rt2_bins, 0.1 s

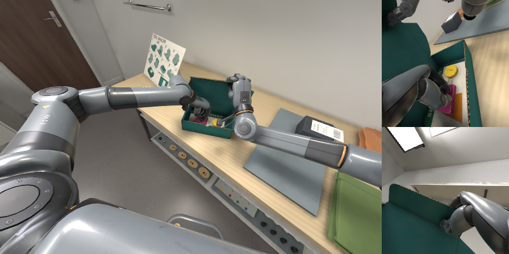R 636 -24 1038, 91 34 -23, 24 -1 97, 0, tips 17 39 123, 24 53 125, 6 51 125, -13 50 122. L 592 76 847, 1 0 -100, -51 86 0, 6, tips 16 -36 123, 25 -58 125, 6 -58 125, -14 -59 121. Base. Camera 121 18 1318, 64 16 -75, 24 -97 0

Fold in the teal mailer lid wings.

0 135 128 125 128 126 130 254 126 118 135 128 136 132 128 133 131 128 131 129 128 128 128 128 128 128 231 128 128 128 128 128 128 128 128 128 128 128 128 128 128 128
